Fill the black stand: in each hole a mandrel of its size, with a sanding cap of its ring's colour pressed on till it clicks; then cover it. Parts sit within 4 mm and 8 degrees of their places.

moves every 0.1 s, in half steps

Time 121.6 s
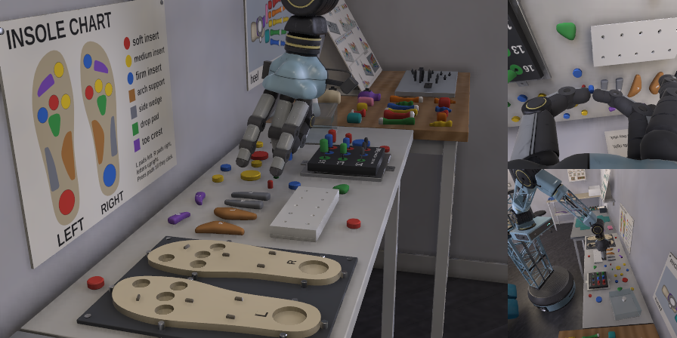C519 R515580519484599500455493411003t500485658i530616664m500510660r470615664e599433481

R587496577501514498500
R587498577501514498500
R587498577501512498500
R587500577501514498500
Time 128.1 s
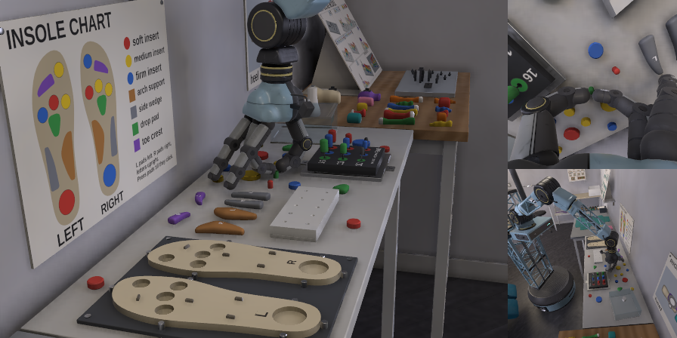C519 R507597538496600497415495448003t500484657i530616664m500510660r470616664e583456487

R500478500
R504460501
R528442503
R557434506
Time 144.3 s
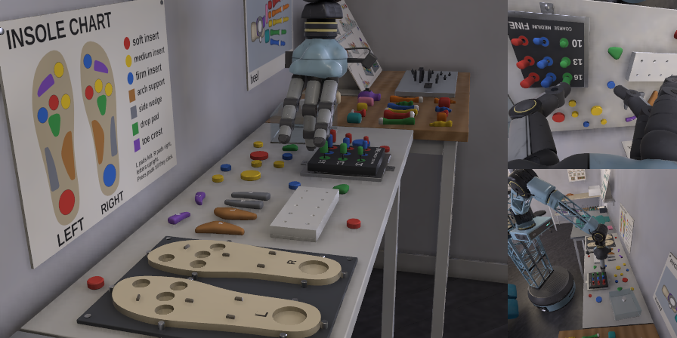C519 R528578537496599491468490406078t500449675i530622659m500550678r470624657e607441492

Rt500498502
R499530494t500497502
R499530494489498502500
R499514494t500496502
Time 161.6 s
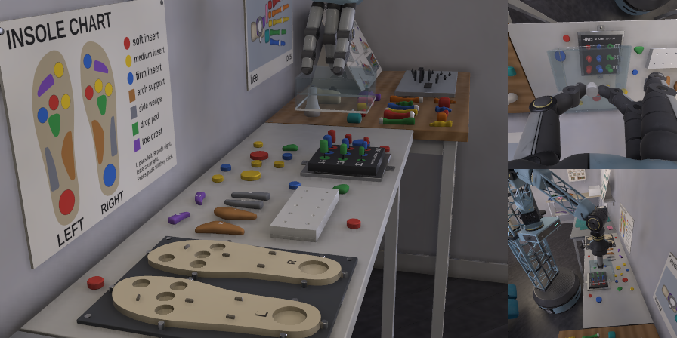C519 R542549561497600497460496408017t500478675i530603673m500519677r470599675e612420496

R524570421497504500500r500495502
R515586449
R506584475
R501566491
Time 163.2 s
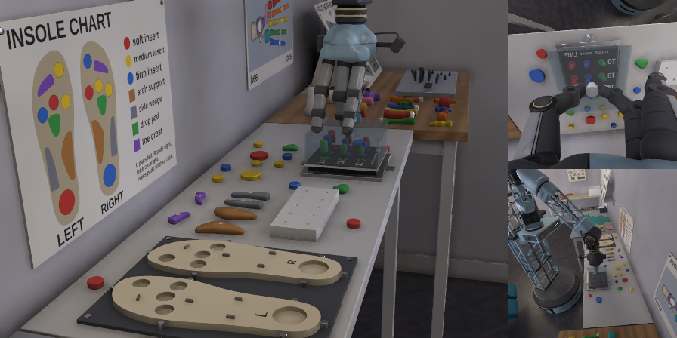C519 R545574552497600496457495410017t500478675i530603673m500519677r470595676e610425500

R501512498
R500506500
hold
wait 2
Rt500507498i500502499m500490497
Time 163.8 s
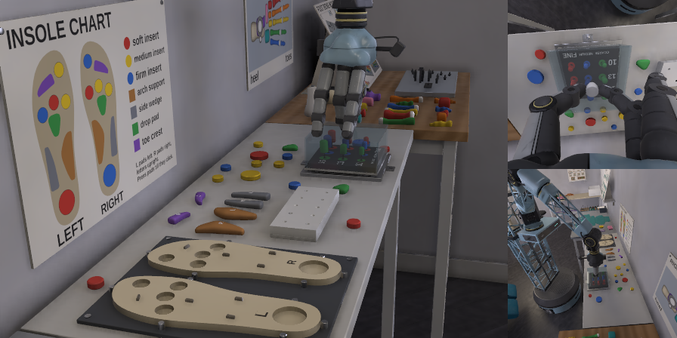C519 R545575552497600496457495410017t500478675i530603673m500519677r470595676e609426501

Rt500499500i500501500m500499500
Rm500501500
hold
R500500500t500500499i500499501m500500499
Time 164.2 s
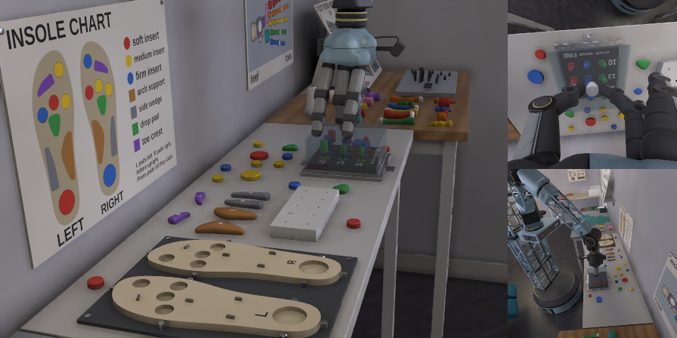C519 R545575552497600496457495410021t500476676i530604673m500521678r470595676e609426501

Rt500499500i500500501m500501500r500502499
Rt500495500i500503498m500505500r500505497
Rt500491500i500509494m500509500r500516492
Rt500493500i500517488m500507500r500517490
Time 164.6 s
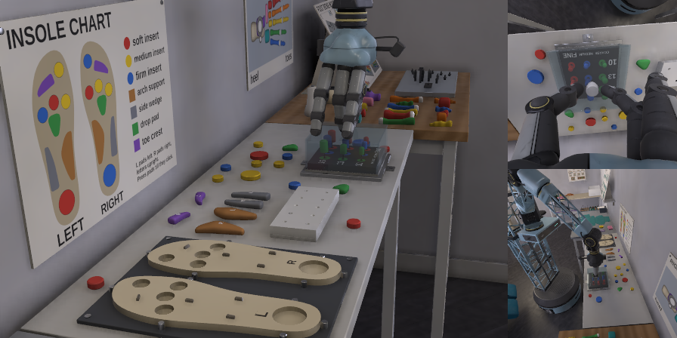C519 R545575552497600496457495410033t500471676i530606671m500527678r470606671e609426501

Ri500513491r500516490
Ri500514489r500514489
Rr500511491
R500492500i500509493r500507494
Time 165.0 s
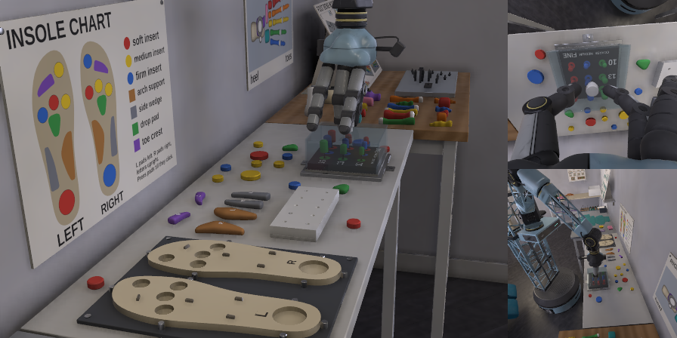C519 R545575552497600496457495410037t500468676i530622660m500529678r470622659e609426501

R500476500r500504497
R500454500
R500434500i500502498
R500424500
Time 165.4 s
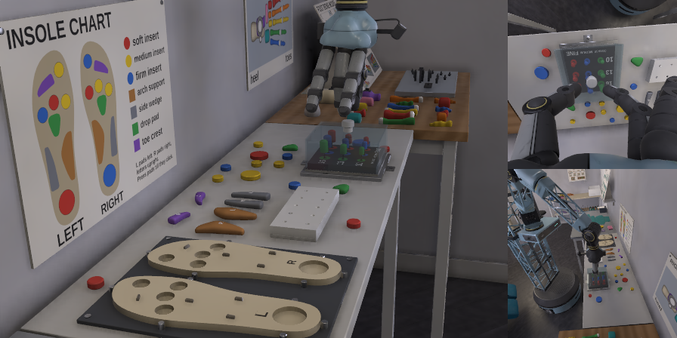C519 R545565552497600496457495410038t500468676i530623659m500529678r470625657e611422498

R500424500
R502438501i500503497
R502454501i500503497
R498472499
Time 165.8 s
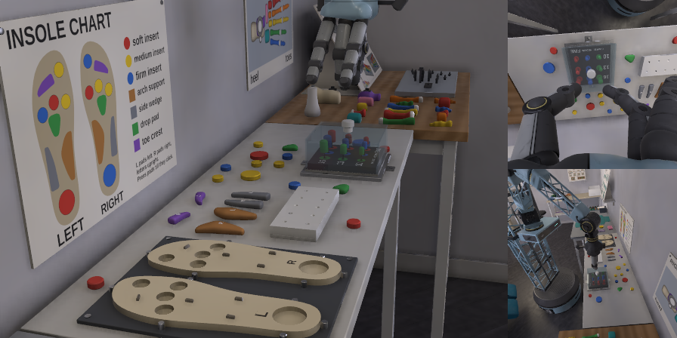C519 R545554552497600496457495410038t500468676i530622659m500529678r470625657e614416493

hold
hold
hold
hold
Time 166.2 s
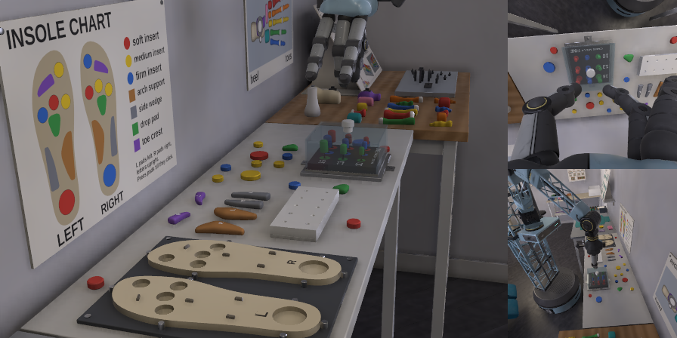C519 R545553552497600496457495410038t500468676i530622659m500529678r470625657e614415492

hold
hold
hold
hold
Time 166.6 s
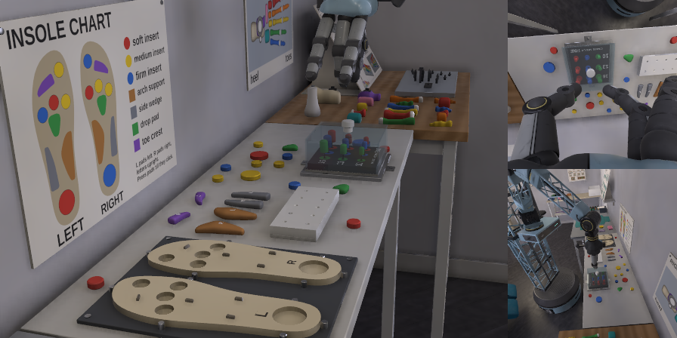C519 R545553552497600496457495410038t500468676i530622659m500529678r470625657e614415492

hold
hold
hold
hold
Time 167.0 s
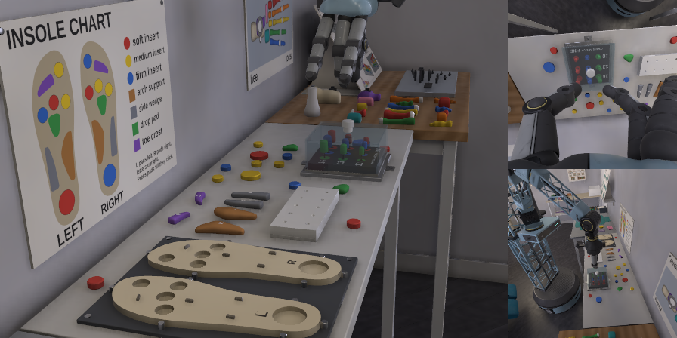C519 R545553552497600496457495410038t500468676i530622659m500529678r470625657e614415492

done
